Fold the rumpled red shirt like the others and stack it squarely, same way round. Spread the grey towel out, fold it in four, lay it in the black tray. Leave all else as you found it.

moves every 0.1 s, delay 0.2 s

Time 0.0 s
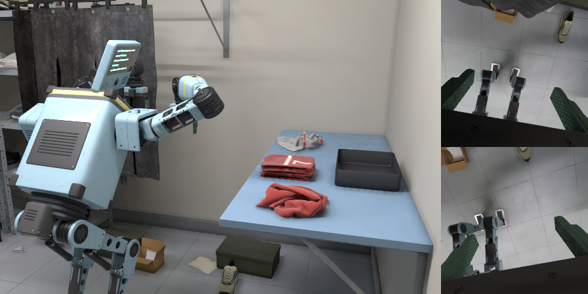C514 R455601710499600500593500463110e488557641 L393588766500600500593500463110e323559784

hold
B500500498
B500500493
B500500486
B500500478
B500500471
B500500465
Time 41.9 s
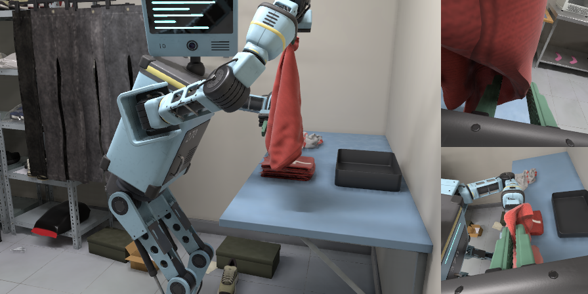C514 R553500584510553584599500488007e503531519 L541578590473534410404501529033e563574715

L500500498500500500492
L500500498
L500500497500500500492
hold
L499500498500500500495
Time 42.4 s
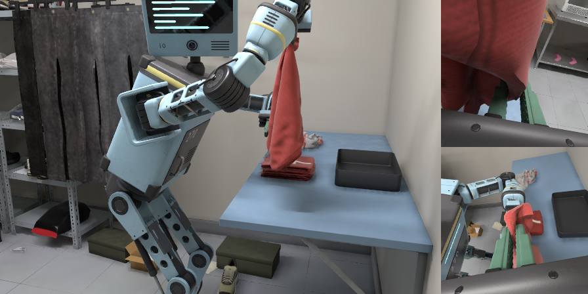C514 R553500584510553584599500488007e503531519 L541578589473534410404500529011e563573714

L499500498
L499500498
hold
hold
hold
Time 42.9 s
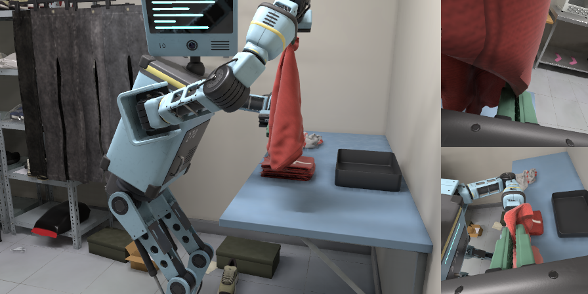C514 R553500583510553584599500488007e503531519 L541578588473534410404500529003e563573713

hold
hold
hold
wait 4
R499500497499503500500 L501499503501499500500
R498500495499506500500 L502498507503499499500
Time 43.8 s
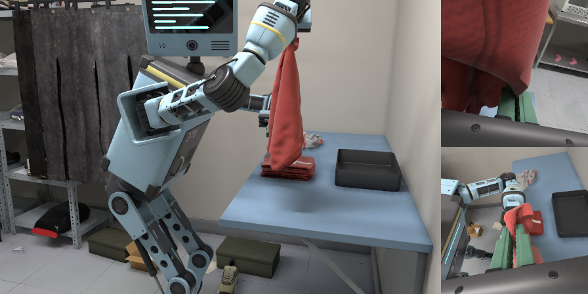C514 R553500584510553584599500488007e503531519 L541578588473534410404500529003e563573713

R497500492499510500500 L503496510504498498500
R496501490498513501500 L504494513505497498500
R496501489497514501500 L504493514506496498500
R496501489497514501500 L503492514506497497500
R496501489498513501500 L504492514506497497500
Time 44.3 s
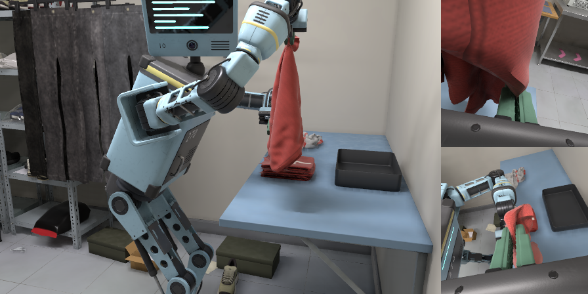C514 R551500580524556580596500471007e497530513 L543576593477541412403500525003e563567717

R496501489498513501500 L505491514506496497500
R497502490498514501500 L505491514507496497500
R496502490499514500500 L504490513507497496500
R496502490499513501500e483496491 L504490512506497496500
R496502490498513501500 L505489512506496496500
